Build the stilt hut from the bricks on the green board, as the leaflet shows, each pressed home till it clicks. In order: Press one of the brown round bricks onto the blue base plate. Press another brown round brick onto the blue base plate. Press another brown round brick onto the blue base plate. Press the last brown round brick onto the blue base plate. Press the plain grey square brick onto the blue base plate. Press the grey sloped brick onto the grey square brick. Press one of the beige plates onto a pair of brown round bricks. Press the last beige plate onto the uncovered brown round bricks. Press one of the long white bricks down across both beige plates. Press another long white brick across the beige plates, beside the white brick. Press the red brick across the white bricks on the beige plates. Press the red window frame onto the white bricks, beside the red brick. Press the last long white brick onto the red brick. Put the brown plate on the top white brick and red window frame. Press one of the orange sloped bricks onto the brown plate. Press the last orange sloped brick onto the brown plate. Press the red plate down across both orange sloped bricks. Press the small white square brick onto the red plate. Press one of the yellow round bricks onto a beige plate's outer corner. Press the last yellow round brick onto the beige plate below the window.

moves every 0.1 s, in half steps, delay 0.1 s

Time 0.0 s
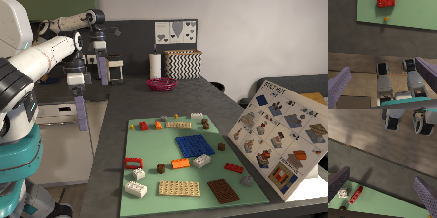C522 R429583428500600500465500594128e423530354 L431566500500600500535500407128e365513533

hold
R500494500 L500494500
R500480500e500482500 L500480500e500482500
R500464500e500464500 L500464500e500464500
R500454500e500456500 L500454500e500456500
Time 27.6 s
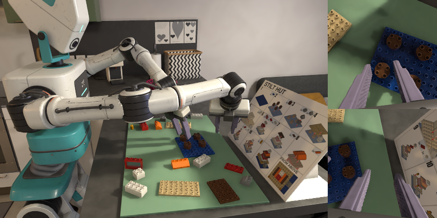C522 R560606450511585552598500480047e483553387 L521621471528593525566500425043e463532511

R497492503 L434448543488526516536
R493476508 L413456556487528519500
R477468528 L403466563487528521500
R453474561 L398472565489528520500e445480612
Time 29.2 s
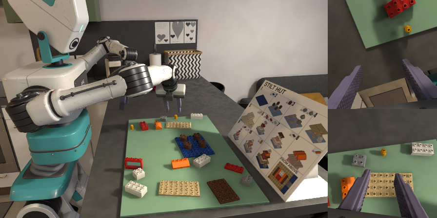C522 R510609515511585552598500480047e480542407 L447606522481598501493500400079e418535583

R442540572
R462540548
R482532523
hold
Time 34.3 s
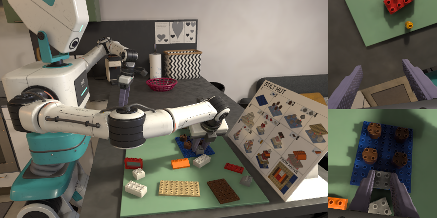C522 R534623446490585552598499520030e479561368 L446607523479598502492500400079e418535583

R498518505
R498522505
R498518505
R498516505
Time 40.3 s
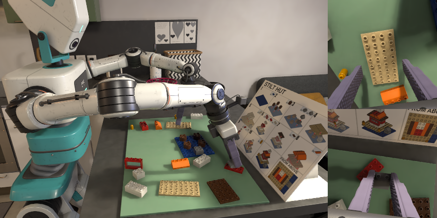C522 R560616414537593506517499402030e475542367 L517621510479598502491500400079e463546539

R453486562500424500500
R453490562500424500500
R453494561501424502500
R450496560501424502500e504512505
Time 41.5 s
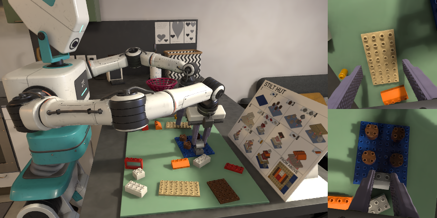C522 R534617446494593537598500518030e480552373 L517621510479598502491500400079e463546539

R500512500
R500506500
hold
hold
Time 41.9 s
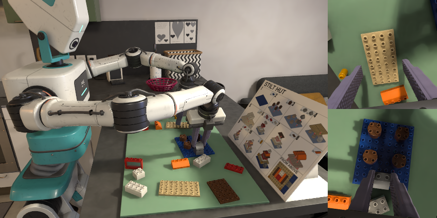C522 R534619446492593537598500520030e480554374 L517621510479598502491500400079e463546539

R501502497
hold
R502504499
R500504500
R500506500
R500508500
R500512500
R500518500
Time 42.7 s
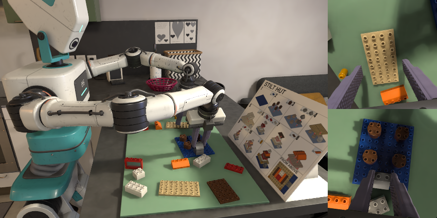C522 R534619446493593537598500520030e480554374 L517621510479598502491500400079e463546539

R501522502
R499522503
hold
R501520502
R500512500
R500504500
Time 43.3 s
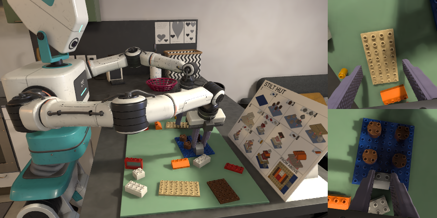C522 R534620446493593537598500520030e480554374 L517621510479598502491500400079e463546539

hold
R500502500
hold
hold
R500502500500500500514 L500514500
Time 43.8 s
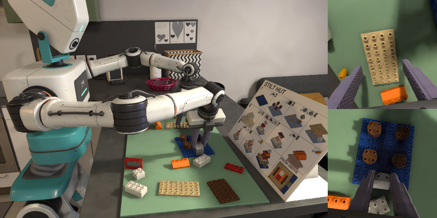C522 R534620446493593537598500520030e480554374 L517621510479598502491500400079e463546539

L500526500500498500500
L500532500
L500528500500500500460
R500500500 L500516500500500500460
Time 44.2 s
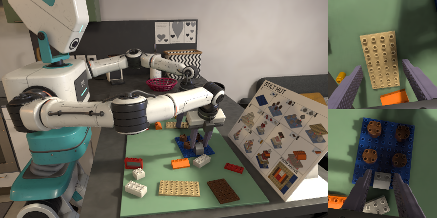C522 R534620446493593537598500520044e480554374 L517626510479598502492500400079e464548539

L500506500500500500460
hold
L499500498500500500460
L500500500500500500490
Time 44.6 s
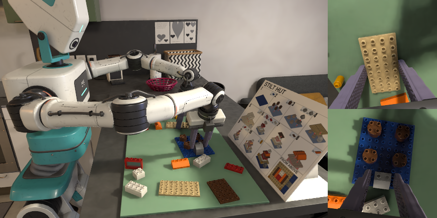C522 R534620446493593537598500520044e480554374 L517628510479598502492500400063e464549539

R500496500 L500498500500498500490
R500482500 L500488500500494500490
R498464495499502498500 L502476495500488500500
R486454464490508498500e484460470 L507470482500470500500
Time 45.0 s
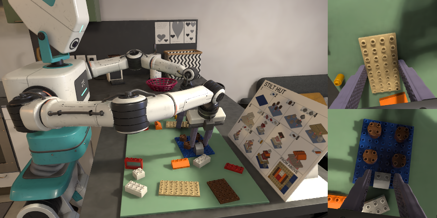C522 R534617446493593537598500520044e480554374 L517626510479598501495500400063e464549539

R474458426481514497500e474452446 L513468466500450500500
R462476394479516496500e464464424 L521468449500436500500
R452496379478516499540e453474414 L527468438499430498500
R450510373478516499540 L531472432499428498500
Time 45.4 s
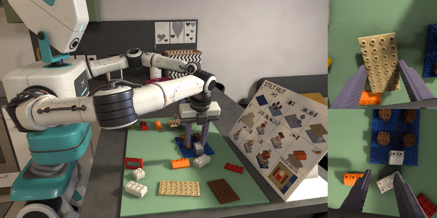C522 R527610429499597525599499510044e475545363 L521620501480598493534500406063e465547535

R449516376476514500540 L533474431500428500500
R451526382477514502540 L534480428500428500500
R455534391477514502540 L534484428500428500500
R467536421481512502540 L534486430499428498500
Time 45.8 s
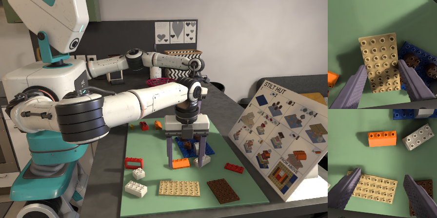C522 R516615403501600508600499498097e463544346 L527614486487598484578501437063e466546525

R481534454487510501520 L533490433499428498500
R493524479492506501500 L535494436499428498500
L533500441500428500500
L526512455500434500500e498496470
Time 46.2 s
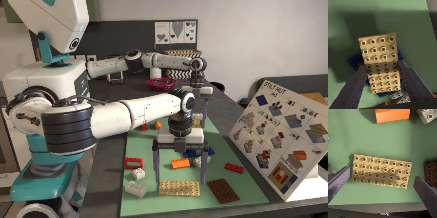C522 R512621394501600500600499492128e458546341 L534612471497598479599500487063e467546515

L517524470499444498500
L509534485499466498500
L503538497
L500528500
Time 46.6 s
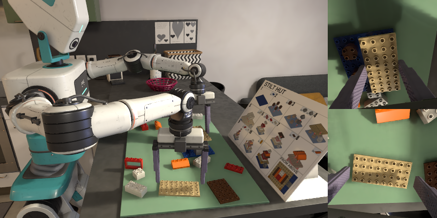C522 R512621394500600500600499493128e459546341 L537618465504598480598500520063e467546512

L500514500
hold
L501504502
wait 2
L502502499
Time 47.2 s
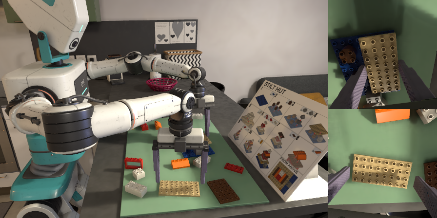C522 R512621394501600500600499493128e459546341 L537621465504598479598500520063e467548512

L505502496
L505504496
L501508497
L500514500500498500500
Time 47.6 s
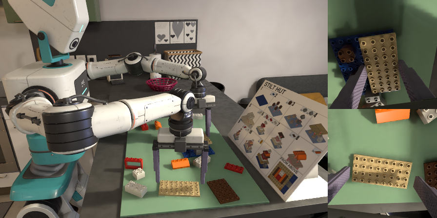C522 R512621394500600500600500493128e459546341 L538621465504598480598500520063e467549511

L501524497
L501532497
L501538497
L501534497501500502500
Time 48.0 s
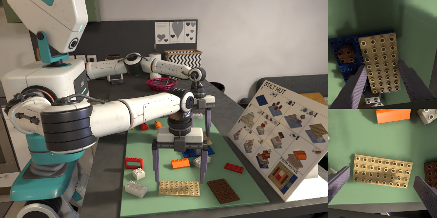C522 R511620394501600500600499493128e459546341 L538622465505598479598499521063e467550510

L501530497
L499514498
L500498500
L498494501
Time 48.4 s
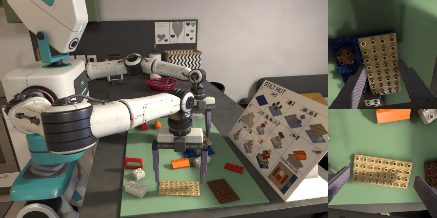C522 R512621394501600500600499493128e459546341 L538623465505598479598500521063e468550511

hold
hold
hold
R498514501 L501498502500500500513
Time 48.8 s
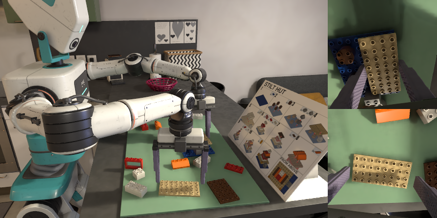C522 R512621394500600500600500493128e459546341 L538622465504598480598500521063e467550511

R496528502
R496532502501500502500
R497528499501500502489
R498516501
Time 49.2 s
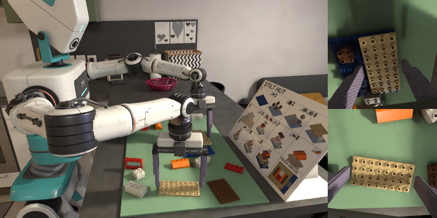C522 R511625394500600500600500493128e459548341 L538622465504598480598500521076e467549511

hold
hold
hold
hold
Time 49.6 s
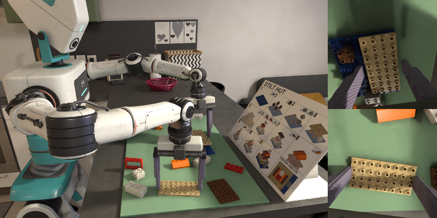C522 R511627394500600500600500493121e459548341 L538622465504598480598500521076e467549511

R500498500 L500498500
R501486502500506500495e499486503 L500482500500498500500
R502470510500514500500 L501466506500490500500
R506458539500528500500 L505460541500470500500
R510456572500544500500 L510462581500450500472
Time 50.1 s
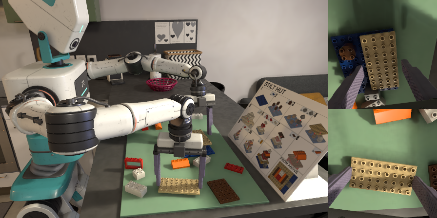C522 R511624395500600500599500488121e460546341 L538618465505598480597500524076e467547511

R513458597498552501500 L511472613500440500500
R514464610500554500500 L510484625500440500500
R516470615499552498500 L510494629500442500500
R516476615499552498500e541474598 L510500629500442500500
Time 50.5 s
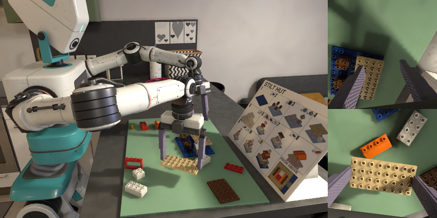C522 R514615414499600500588501453121e469541355 L541612487513598484580500561059e464538529

R515482616502554499500e534476601 L510506631501442502500
R515484618502554499500 L511512629501442502500e483516556
R517490617502554499500 L511520622500442500500e486524552
R516500615501556497500 L509528612500444500500e490526542
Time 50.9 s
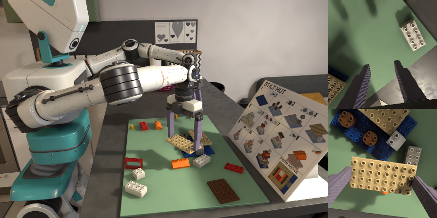C522 R518610440499600500563500422121e477536378 L543613516518598490546500589048e460538543

R514516599501558497500 L505532581502454499500e497526528
R510532577502552499500 L504530544502468499500
R507542541502532499500 L501520517500484500500
R503540512
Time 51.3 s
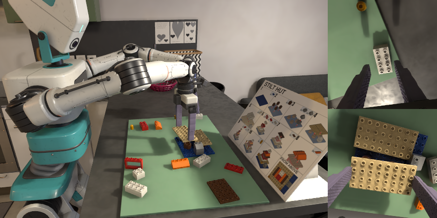C522 R521613461499600500526500403121e480538399 L545619534520598497513501599048e458543549

R500528500
R501514497 L499500498503500501500
R502506499500500500500
L502500499500500500500
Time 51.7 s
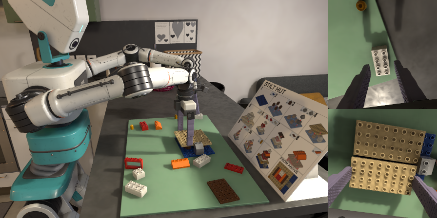C522 R522620463500600500521500402121e481541400 L545620534520598498511500599048e458543549

hold
L500500500
hold
hold
R502502499
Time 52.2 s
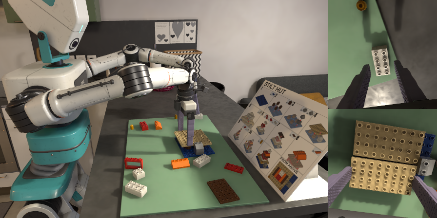C522 R522620463500600500521500402121e481541400 L545620534520598498511500599048e458543549

R504502498500502500500
hold
R504502498
R504504498
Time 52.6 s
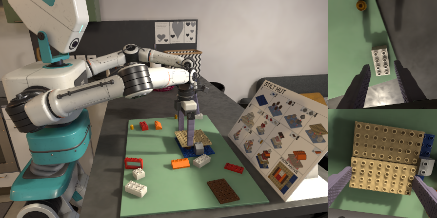C522 R522620463500600500520500402121e481541401 L545620534520598498511500599048e458543549

R500508500
R500514500
R500522500
R500530500
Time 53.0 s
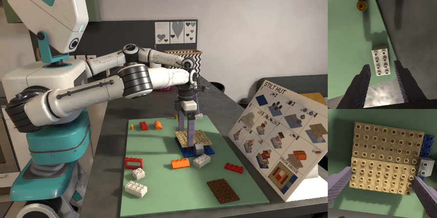C522 R522620463501600501520500402121e481541401 L545620534520598498511500599048e458543549

R500536500
R500532500
R500530500
R500516500
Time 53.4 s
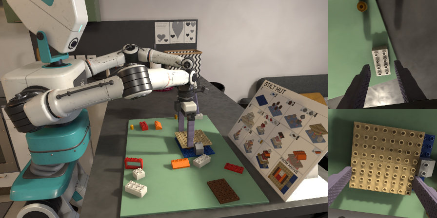C522 R522621463501600500520500402121e481542401 L545620534520598498511500599048e458543549

R500502500
R500498500
hold
hold
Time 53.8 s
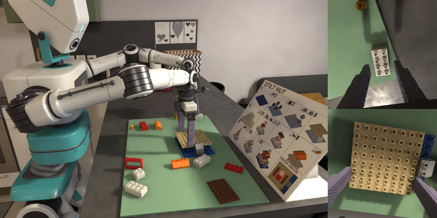C522 R522621463500600500520500402121e481542401 L545620534520598498511500599048e458543549

hold
hold
R500498500
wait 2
R500498500500500500510 L499514498
L499528498
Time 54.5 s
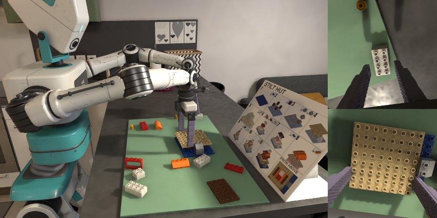C522 R522621463500600500520500402121e481542401 L545620534520598498511500599048e458543549

L499532498
L500528500501502497460
L500518500501502497460
L500506500500500500460
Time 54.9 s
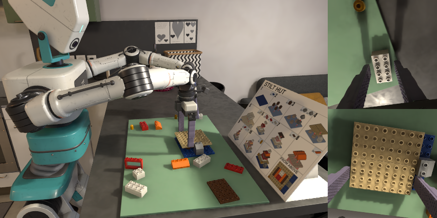C522 R522620463500600500520500402128e481542401 L545627534521598498512500599048e459546550

hold
hold
L500498500500500500467
R500498500 L500496500
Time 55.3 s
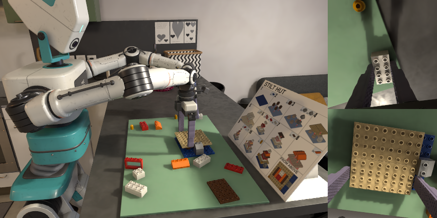C522 R522620463500600500520500402128e481542401 L545627534520598498511500599031e459546550

R500480500 L500482496500498500500
R496462495500498500500 L498468486500496500500
R478452466500484500500 L490458452500492500500
R459452433500468500460 L481456419500488500500
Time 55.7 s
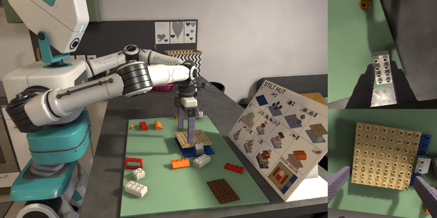C522 R521615462500600500522500402128e480540400 L544622532521598498509500600030e459544549

R445466406500464500460 L477460394500486500500
R434482391498464501460 L475468384500486500500
R430494387499466503500 L472476379500486500500
R430500387499466503500e455496380 L471480377500486500500e510466434
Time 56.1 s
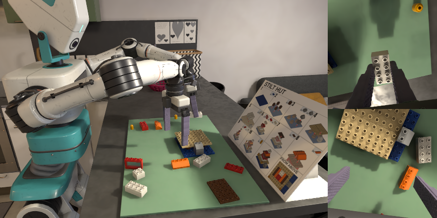C522 R509609441501600500547500412120e476533377 L539614508521598501499499600030e459535543

R428506388499466503471e446504384 L473486376498486501500e510472425
R428512388499466503500e439516387 L474492378498486501500
R430516387499468503500 L475502384498486501500
R430520387498466501500 L478512396500486500500
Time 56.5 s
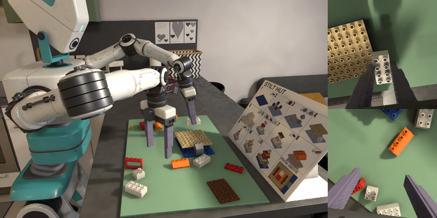C522 R493610417501600501568500426088e464534352 L533612482520598503488500599030e461529527

R432528392496466502500 L484526430500488500500
R439536402497466503500 L493532464499492498500
R456538432499472503500 L499526487
R473538459499480503500 L499514498
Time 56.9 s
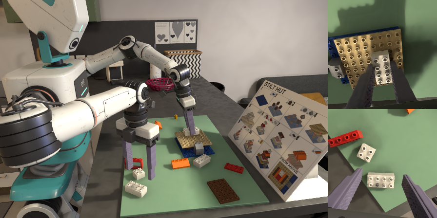C522 R479616396501600501584500445080e445545331 L529617468521598505480500598030e462531515

R487524482498488501500 L501504502
R498508495498496501500 L501502502
hold
hold
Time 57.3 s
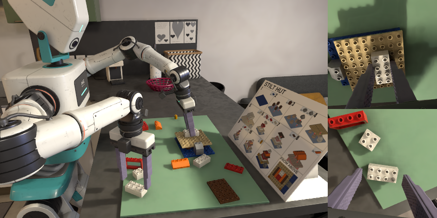C522 R477620392500600500587500451080e440549327 L529618468521598504480500598030e463532515

hold
hold
R500502500
R502502499
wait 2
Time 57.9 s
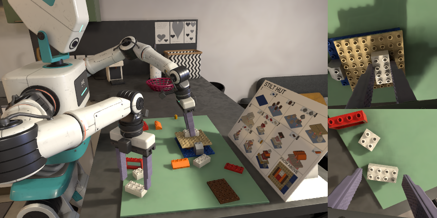C522 R477620392500600500587500451080e440549327 L529618468521598504480500598030e463532515

hold
L502502499
L504504498500498500500
hold
L502508499
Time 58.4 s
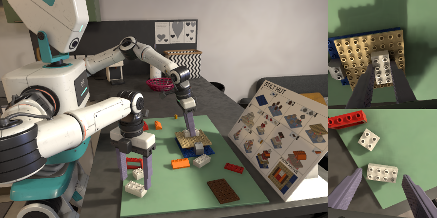C522 R477620392500600500587500451080e440549327 L530618468520598504480500598030e463532515

L502516499500500500500
L504524498
L504532498
L504538500
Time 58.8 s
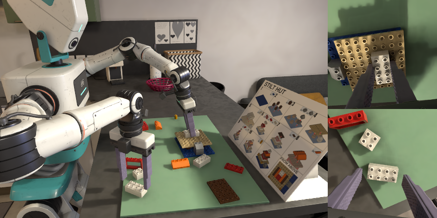C522 R477620392500600500587500451080e440549327 L530618468521598504480500598030e463532514

L504536500
L504532500
L504518498
R504502500 L502504499
